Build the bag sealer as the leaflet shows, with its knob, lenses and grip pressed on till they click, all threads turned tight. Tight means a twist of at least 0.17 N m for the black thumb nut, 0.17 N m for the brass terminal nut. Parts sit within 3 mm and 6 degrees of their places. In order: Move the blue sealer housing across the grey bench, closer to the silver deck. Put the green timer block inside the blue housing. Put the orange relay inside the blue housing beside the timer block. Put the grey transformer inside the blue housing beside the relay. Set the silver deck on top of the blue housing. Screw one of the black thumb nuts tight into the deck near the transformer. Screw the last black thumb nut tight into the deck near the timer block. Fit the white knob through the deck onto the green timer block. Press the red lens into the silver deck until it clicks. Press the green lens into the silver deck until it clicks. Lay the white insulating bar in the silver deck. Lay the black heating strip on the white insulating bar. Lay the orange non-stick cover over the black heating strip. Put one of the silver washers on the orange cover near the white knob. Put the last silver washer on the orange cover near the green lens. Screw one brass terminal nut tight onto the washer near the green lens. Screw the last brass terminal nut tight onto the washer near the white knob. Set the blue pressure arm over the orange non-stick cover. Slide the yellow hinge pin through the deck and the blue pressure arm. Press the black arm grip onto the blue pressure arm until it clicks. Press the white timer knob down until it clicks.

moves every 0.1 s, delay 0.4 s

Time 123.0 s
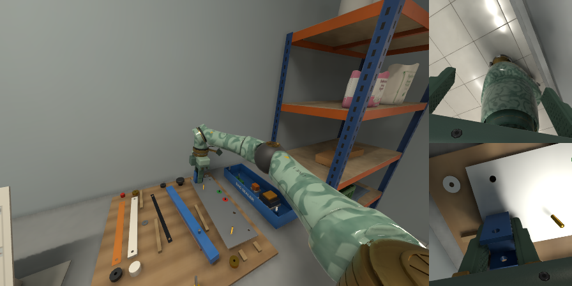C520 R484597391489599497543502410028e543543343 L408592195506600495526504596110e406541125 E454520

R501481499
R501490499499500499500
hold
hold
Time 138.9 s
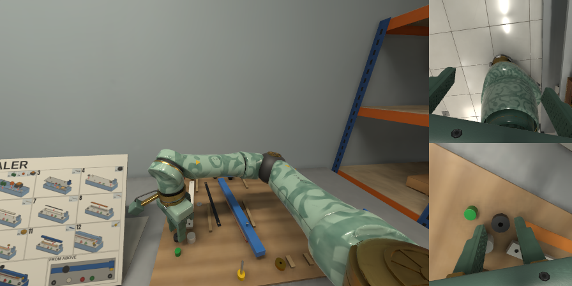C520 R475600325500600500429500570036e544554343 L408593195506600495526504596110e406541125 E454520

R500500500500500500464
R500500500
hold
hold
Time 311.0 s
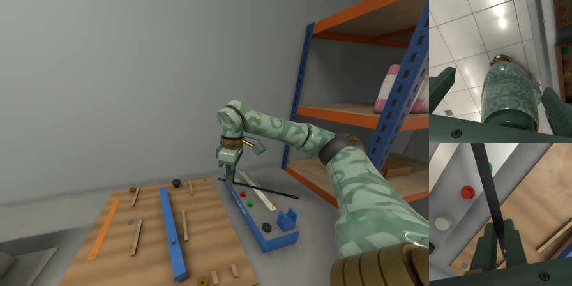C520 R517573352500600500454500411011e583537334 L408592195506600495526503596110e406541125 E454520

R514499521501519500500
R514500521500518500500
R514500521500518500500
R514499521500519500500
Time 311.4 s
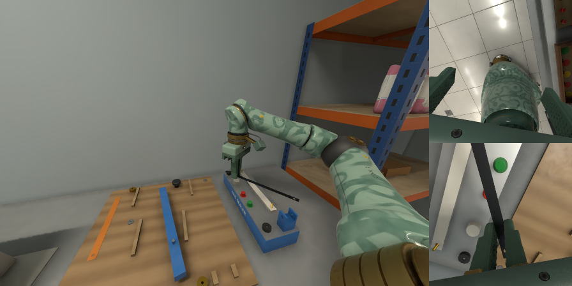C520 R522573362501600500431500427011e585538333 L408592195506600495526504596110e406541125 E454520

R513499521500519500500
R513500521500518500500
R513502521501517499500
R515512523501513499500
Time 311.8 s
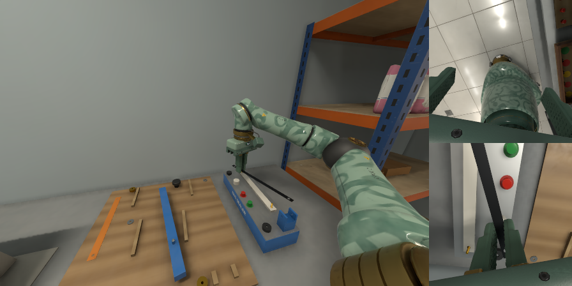C520 R529573371501600499414500450011e585539333 L408592195506600495526503596110e406541125 E454520

R514523522500507500500
R509526514
R504523505
R501513500501500500500
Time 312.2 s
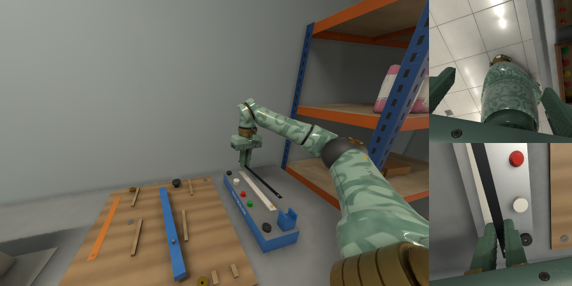C520 R535575381501600499404501472011e585539334 L408593195506600495526503597110e406541125 E454520

hold
hold
hold
R499501503
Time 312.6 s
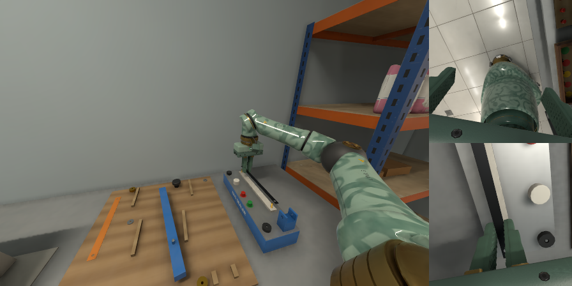C520 R537584384501600499403501474011e585542333 L408592195506600495526504596110e406541125 E454520

R498503507
R498505505
R499505502
R500505500
R501506499
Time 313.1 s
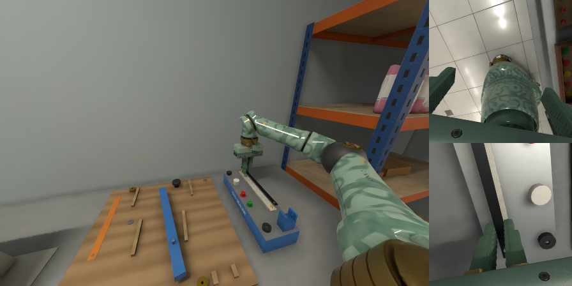C520 R537585385501600499403501475011e584542334 L408592195506600495526504597110e406541125 E454520

R501506500
R500505500
hold
hold
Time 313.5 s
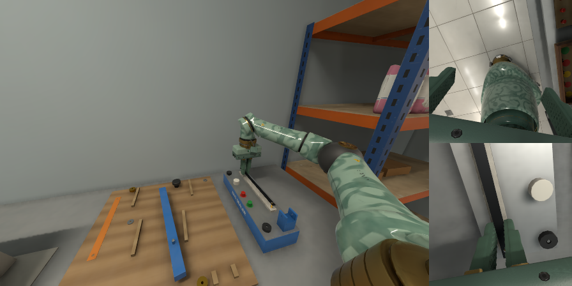C520 R536588386501600499403501474011e584543334 L408592195506600495526504596110e406541125 E454520

hold
hold
hold
R501501500
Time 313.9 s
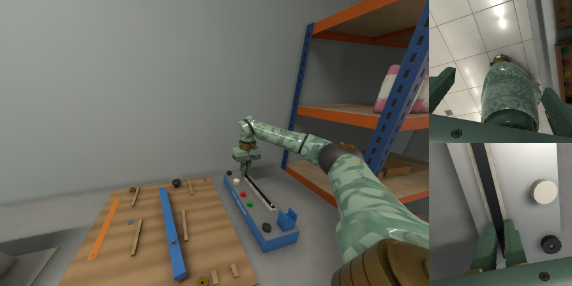C520 R536589386501600499403501474011e584543334 L408592195506600495526504596110e406541125 E454520

R501502500500500500510
R500501499500500500509
R500500499
hold
R500498500
R500491500
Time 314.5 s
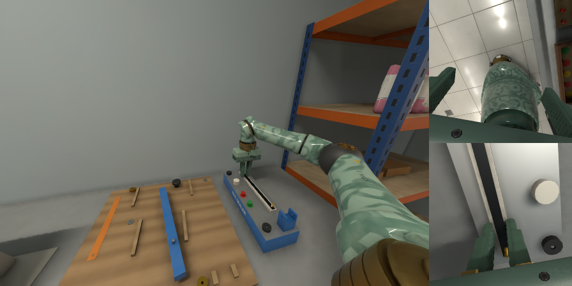C520 R536590386501600499403501474021e584543334 L408592195506600495526504597110e406541125 E454520

R500481499
R501472499
R501468499e496486501 Le501500500
R500473500
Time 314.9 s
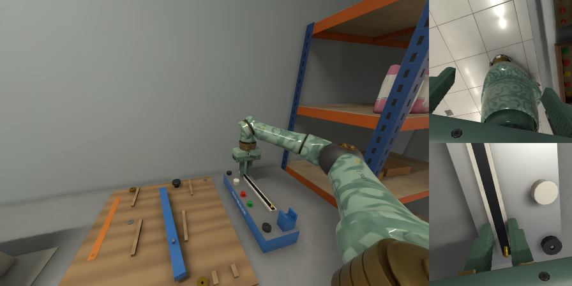C520 R536588386501600499403501474020e584543334 L408592195506600495526504596110e406541125 E454520

R500480500
R501490499
hold
hold
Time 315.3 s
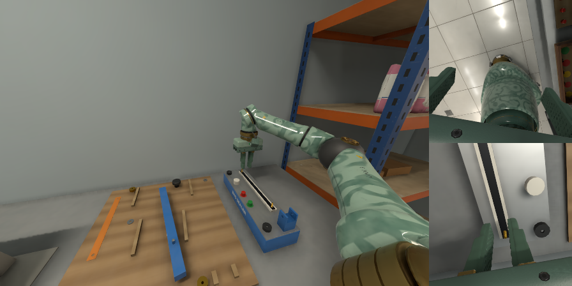C520 R537576386501600499403501474020e583537334 L408592195506600495526504596110e406540125 E454520

R500500500
hold
B503505500
B507513500
B513522499
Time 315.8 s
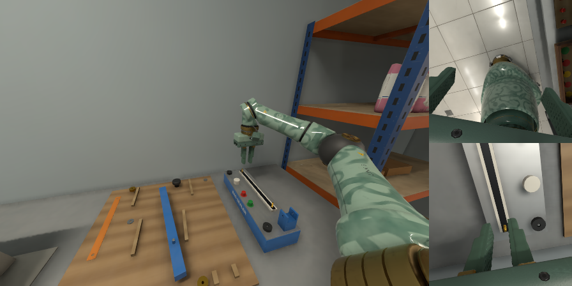C520 R537573386501600499403501474020e583536334 L408592195506600495526504596110e406540125 E454520

B517530499
B520536499
B522539499
B523540499
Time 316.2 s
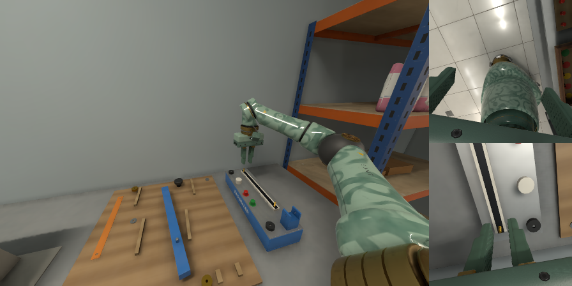C520 R537573386501600499403501474020e582536334 L408592195506600495526504597110e406540125 E454520

B523539499
B521536500
B517530500
B513523499
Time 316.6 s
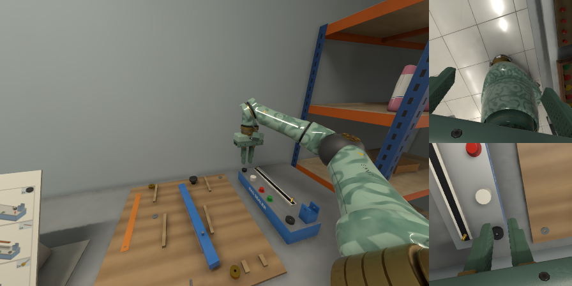C520 R537573386501600499403501474020e583536334 L408592195506600495526504596110e406540125 E454520

B508514499
B503506500
hold
hold
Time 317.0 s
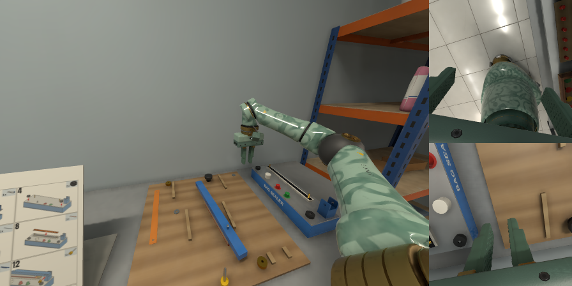C520 R537573386501600499403501474020e583536334 L408592195506600495526503596110e407540125 E454520

hold
hold
hold
R499500499
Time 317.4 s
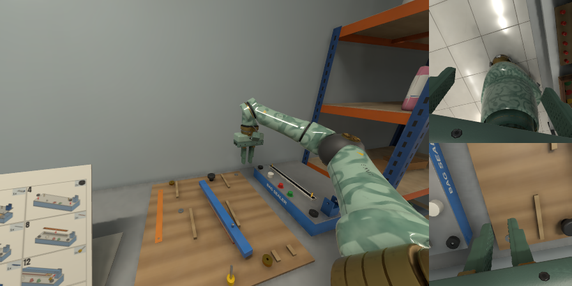C520 R537573386501600499403501474020e582536334 L408592195506600495526504597110e406540125 E454520

R490501497
R480502495500500500503
R467504493500499500500
R458505491500499500504
R453506489
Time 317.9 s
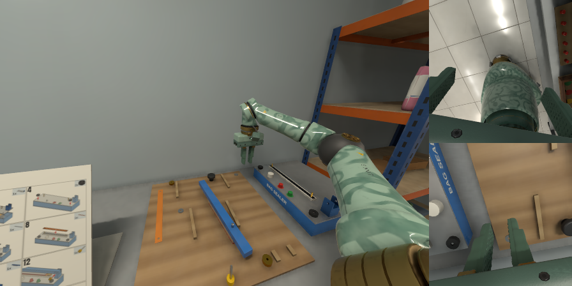C520 R536574386501600499403501475020e582536335 L408592195506600495526504596110e406540125 E454520

R452506489
R451506489500499501500
R450506489500499501504
R451506489500499501500
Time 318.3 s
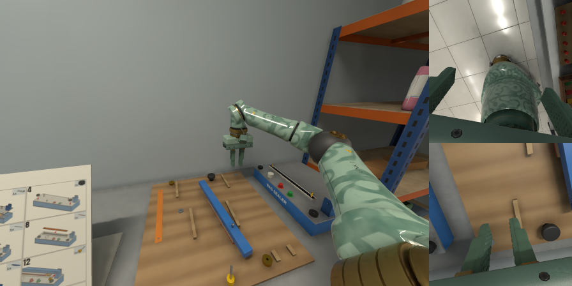C520 R521576383502600499404501474024e572535338 L408592195506600495526504596110e406540125 E454520

R451506489
R451506488
R451506488501499501503
R451506489
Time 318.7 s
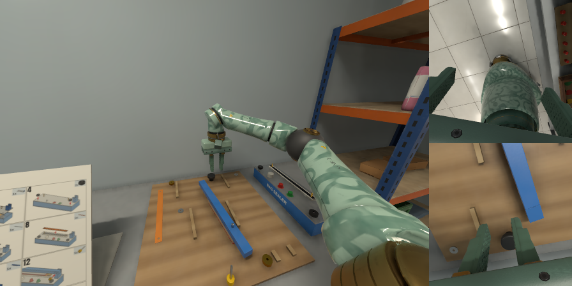C520 R499579378501600499404501473028e557535342 L408592195506600495526504596110e406540125 E454520

R451506489
R451507489500499500500
R451507489500499501503
R456511490
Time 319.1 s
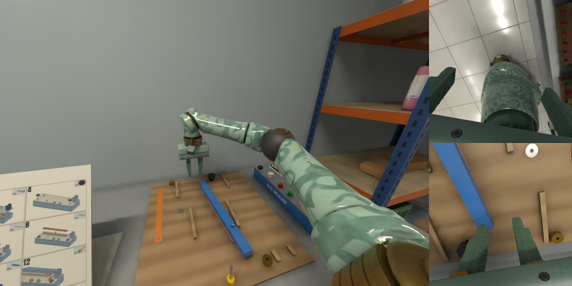C520 R477581374501600500404501471031e539535342 L408592195506600495526504596110e406540125 E454520

R463516492
R477520495501499500500
R490519498
R498512500
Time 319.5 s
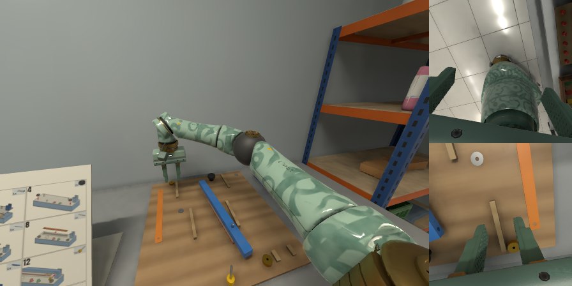C520 R456585369500600499404500471034e518537337 L408592195506600495526504596110e406540125 E454520

hold
hold
hold
R501507501
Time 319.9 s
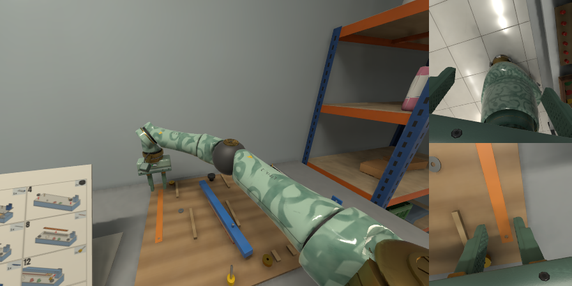C520 R447593367501600500405501470034e511541335 L408592195506600495526504596110e406540125 E454520

R501514501500501501500
R501519501
R501519500
R501514500
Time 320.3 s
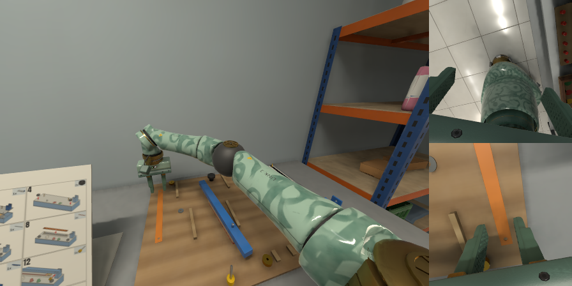C520 R447595368500600500405500470034e511542335 L408592195506600495526503597110e406540125 E454520

R501509500
R500504500
R500502500
hold
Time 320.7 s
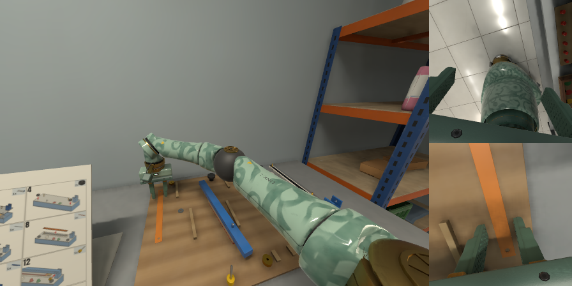C520 R448602368500600500404500471034e512546336 L408592195506600495526504596110e406540125 E454520

R500502500500500500481
hold
hold
R500502500500500500493
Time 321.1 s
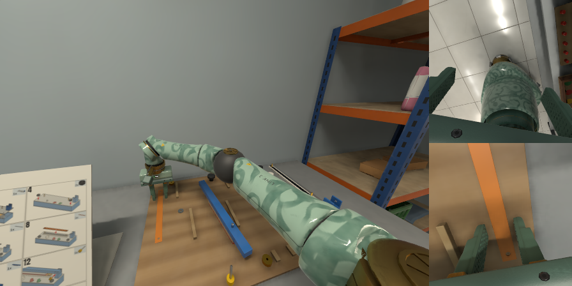C520 R447603368500600500404500471034e512547336 L408592195506600495526503597110e406540125 E454520

R500501500
R501495500
R500488500500500500504
R500476500
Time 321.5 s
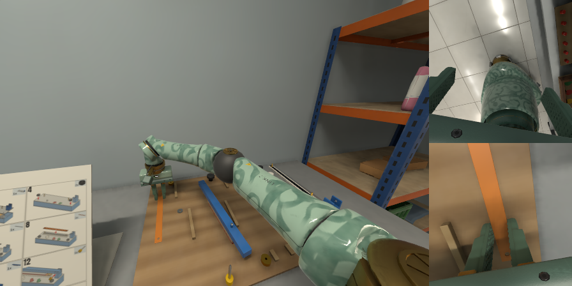C520 R447603368500600500404500471019e512547335 L408592195506600495526503596110e406540125 E454520

R501468499
R501464499
R501465499
R500472499
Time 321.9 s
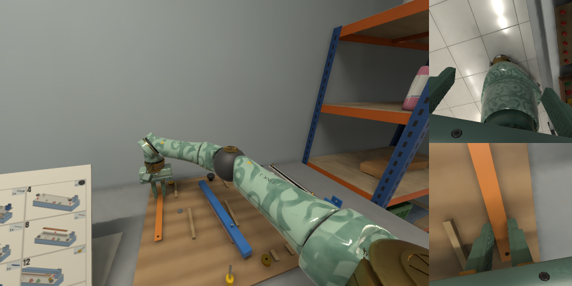C520 R447598368500600500404500471019e512544335 L408592195506600495526504596110e406540125 E454520

R500481500
R501490500
hold
hold
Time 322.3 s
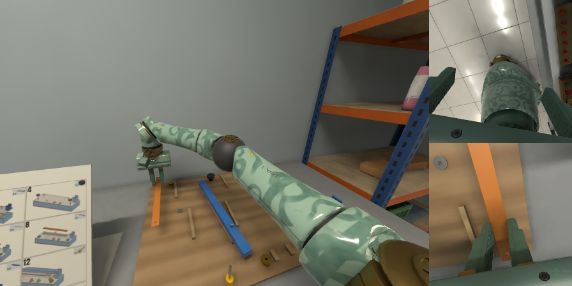C520 R447584368500600500404500471019e511536334 L408592195506600495526504596110e406540125 E454520

hold
R511498502
R524495504
R537492508
R546490509
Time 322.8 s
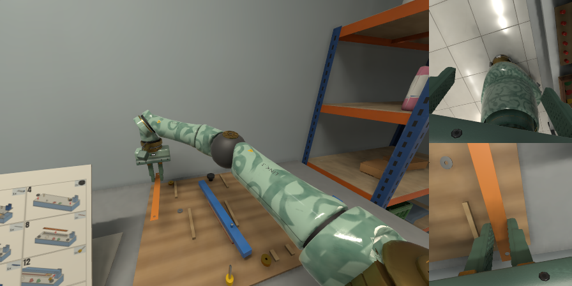C520 R448582368500600500404500471019e510534333 L408592195506600495526504596110e406540125 E454520

R551489510
R553489511499501500500
R554490511
R554490511
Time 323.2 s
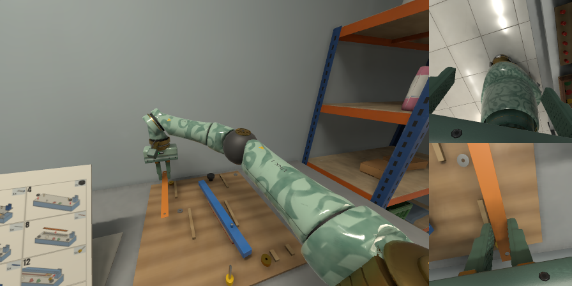C520 R459579370500600501404500471019e526533340 L408592195506600495526503597110e406540125 E454520

R554491511
R554492511
R554494511
R554495511500501499500
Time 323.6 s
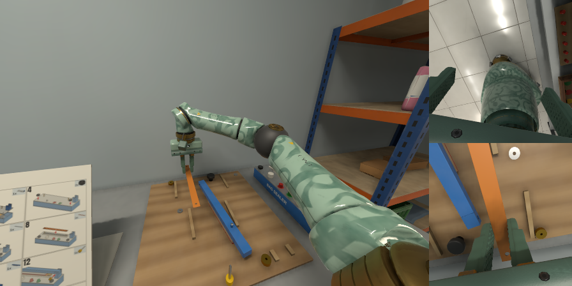C520 R482575375499600500404499472019e548532342 L408592195506600495526503597110e406540125 E454520

R554497511
R554498511
R554499511
R554500511
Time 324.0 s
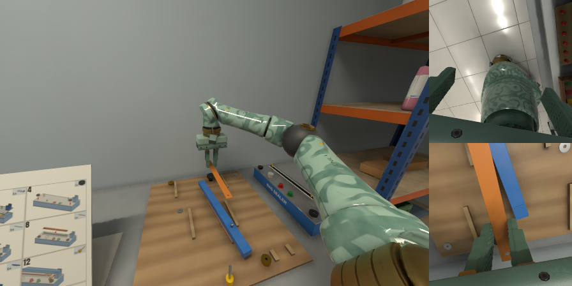C520 R505572379499600500404499472019e566532340 L408592195506600495526503597110e406540125 E454520

R555500511
R555499511500501500500
R554499511
R554500511
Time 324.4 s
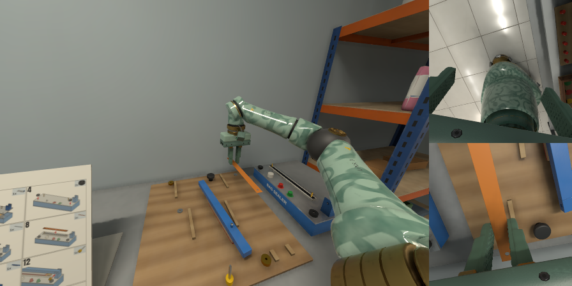C520 R528572383500600500404500472019e581535335 L408592195506600495526503597110e406540125 E454520

R554500511
R554501511501501499500
R548510510
R540519508
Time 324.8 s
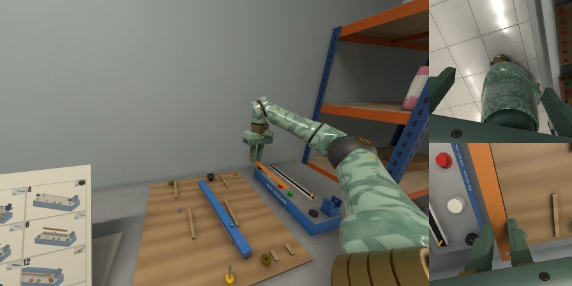C520 R552572388499600499404499473019e590539330 L408592195506600495526503597110e406540125 E454520

R524523505
R509522502
R501513501
hold
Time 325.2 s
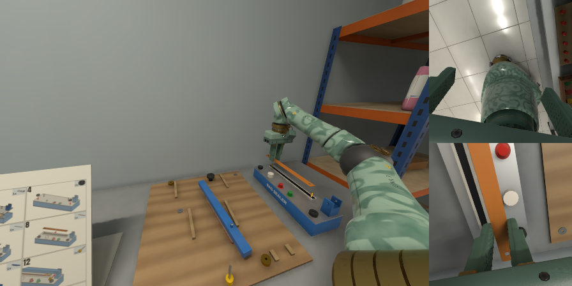C520 R573575392499600500403499474019e595543327 L408592195506600495526503597110e406540125 E454520

hold
hold
R499501504
R498502507
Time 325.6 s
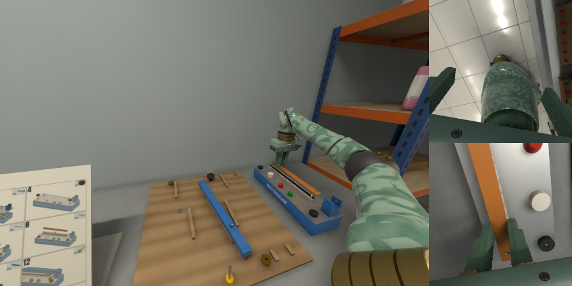C520 R577583393500600500403500474019e597545326 L408592195506600495526504596110e406540125 E454520

R498504505
R499505502
R500506500
R501506499
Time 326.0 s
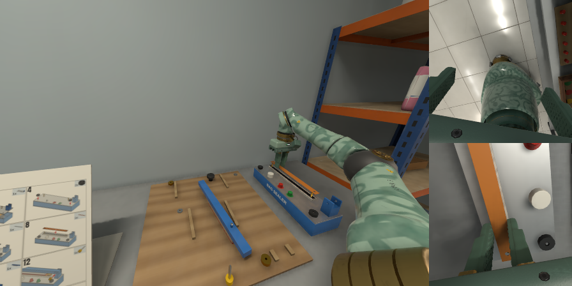C520 R577583395500600500403500474019e595544327 L408592195506600495526504596110e406540125 E454520

R501507500
R500506500
R500503500
hold
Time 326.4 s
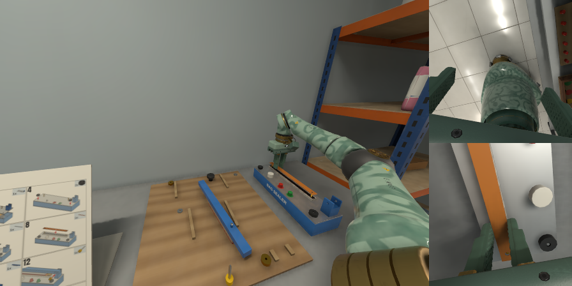C520 R577586395500600500403500474019e595545327 L408592195506600495526503596110e406540125 E454520

hold
R500502500
R500504500500500500510
R501503500500500500509
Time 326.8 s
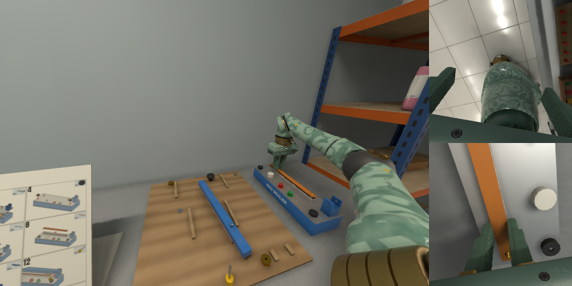C520 R577588395500600500403500474019e596545327 L408592195506600495526504596110e406540125 E454520

hold
hold
R500498499
R500488499
R499477500
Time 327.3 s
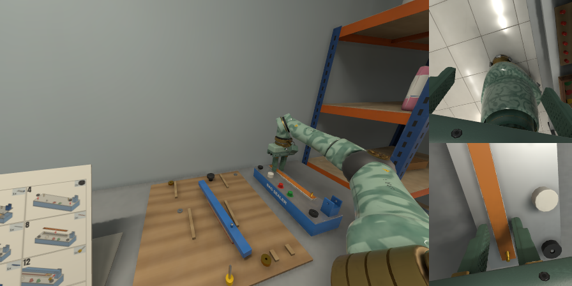C520 R577589395500600500403500474028e596545327 L408592195506600495526504596110e406540125 E454520

R493470502500502500500
R487469503500505500500
R486479504500511500500
R488491504499516500500
